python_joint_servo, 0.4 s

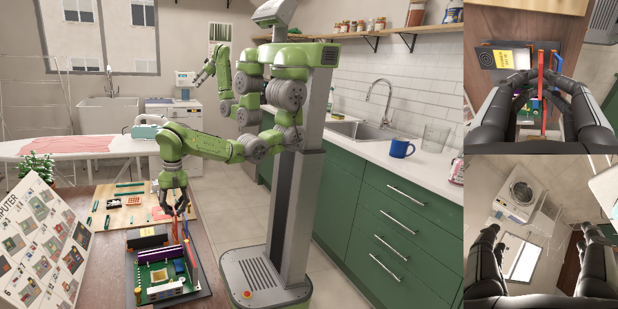R joints 72 -6 89 84 116 153 -4, 222 -632 1236, 24 -75 -62, 74 56 -39, 126, tips 18 -74 147, 18 74 147, -18 74 147, -18 -74 147. L joints 13 -13 81 43 57 -144 48, 500 294 886, -1 0 -100, -100 -7 1, 1, tips 18 8 146, 18 -9 146, -18 -9 146, -18 8 146. Torso joints 670. Base. Camera 565 1117 1381, -28 -90 -34, -96 28 4
right.servo_j([1.261, -0.105, 1.551, 1.463, 2.016, 2.676, -0.071])
right.gripper.move(0.126)
right.move_thumb(0.018, -0.074, 0.147)
right.move_index(0.018, 0.074, 0.147)
right.move_middle(-0.018, 0.074, 0.147)
right.move_ring(-0.018, -0.074, 0.147)
left.servo_j([0.226, -0.219, 1.410, 0.744, 0.998, -2.520, 0.843])
left.gripper.move(0.001)
left.move_thumb(0.018, 0.008, 0.146)
left.move_index(0.018, -0.009, 0.146)
left.move_middle(-0.018, -0.009, 0.146)
left.move_ring(-0.018, 0.008, 0.146)
torso.move(0.670)
base.move(0.000, 0.000, 0.000)

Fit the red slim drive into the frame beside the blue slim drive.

left.servo_j([0.228, -0.220, 1.375, 0.764, 0.973, -2.487, 0.817])
left.gripper.move(0.000)
left.move_thumb(0.018, -0.014, 0.134)
left.move_index(0.018, 0.022, 0.127)
left.move_middle(-0.018, 0.021, 0.128)
left.move_ring(-0.018, -0.020, 0.129)
